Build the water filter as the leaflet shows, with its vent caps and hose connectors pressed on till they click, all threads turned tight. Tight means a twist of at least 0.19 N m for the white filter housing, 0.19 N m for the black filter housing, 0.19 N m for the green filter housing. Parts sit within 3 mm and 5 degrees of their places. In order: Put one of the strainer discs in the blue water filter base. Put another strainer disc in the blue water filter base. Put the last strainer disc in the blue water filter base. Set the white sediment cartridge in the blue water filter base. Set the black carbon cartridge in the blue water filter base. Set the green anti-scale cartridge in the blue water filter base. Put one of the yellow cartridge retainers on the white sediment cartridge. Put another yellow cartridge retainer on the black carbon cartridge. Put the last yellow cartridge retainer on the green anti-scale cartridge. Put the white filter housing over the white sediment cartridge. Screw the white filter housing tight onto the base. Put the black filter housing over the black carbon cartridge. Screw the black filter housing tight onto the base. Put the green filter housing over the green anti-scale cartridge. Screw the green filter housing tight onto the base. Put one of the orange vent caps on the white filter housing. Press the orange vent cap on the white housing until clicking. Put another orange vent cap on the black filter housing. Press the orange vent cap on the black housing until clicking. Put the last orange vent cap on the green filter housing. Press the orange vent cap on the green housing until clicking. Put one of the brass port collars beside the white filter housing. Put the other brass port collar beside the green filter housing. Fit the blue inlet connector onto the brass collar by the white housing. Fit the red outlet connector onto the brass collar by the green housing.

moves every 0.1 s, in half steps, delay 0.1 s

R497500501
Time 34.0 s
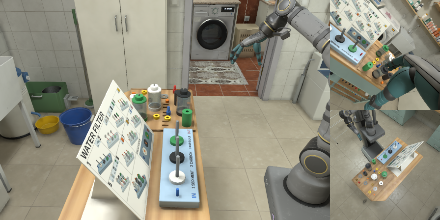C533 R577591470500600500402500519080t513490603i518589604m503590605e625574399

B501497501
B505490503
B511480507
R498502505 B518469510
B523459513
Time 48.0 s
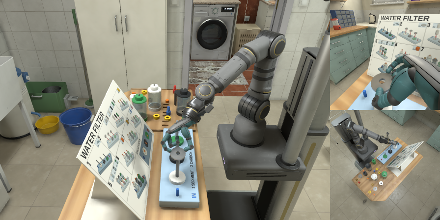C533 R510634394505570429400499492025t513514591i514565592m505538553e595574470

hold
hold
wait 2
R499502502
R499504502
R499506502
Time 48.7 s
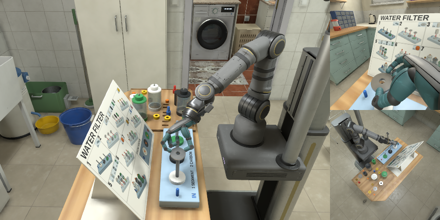C533 R511634394505569428400500492025t513514591i514565592m505538553e595574470

R497508501
R497510501
R499514502
R499514502t501505499m500500501
R499516502502500501500
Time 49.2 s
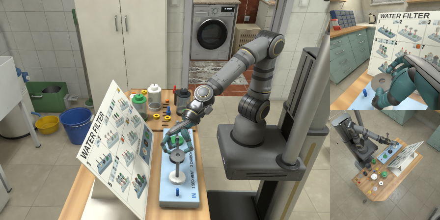C533 R511637394505569428400500492025t513514591i514565592m505538553e594574470

R499516502
R499518502
R499520502504500500500
R499522502
R500522500
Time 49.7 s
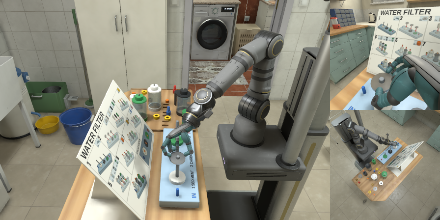C533 R511640394505570429400500492025t513514591i514565592m505538554e593574469

R500522500503502499500
R499522502504502500500
R497524501
R497524501
R500524500
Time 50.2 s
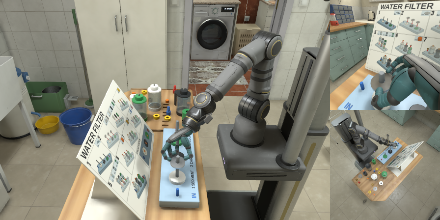C533 R510645394505572431400500493025t514514591i514565592m505538554e591574467

R499522502
R499522502
R497522501
R497522501
R499522502
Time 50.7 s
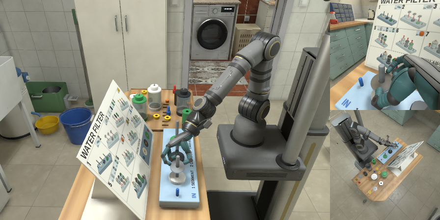C533 R510649394505572431400500493025t514514591i514565592m505538554e589574466

R499524502
R499524502
R499524502
R499522502
R499522502
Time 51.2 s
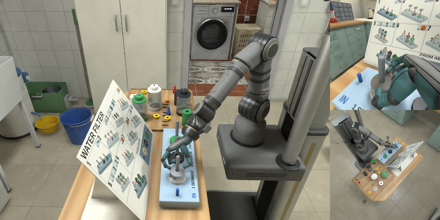C533 R510653394505572431400500493025t514514591i514565592m505538554e587574464

R499522502
R499518502
R499516502
R499512502
R499508502
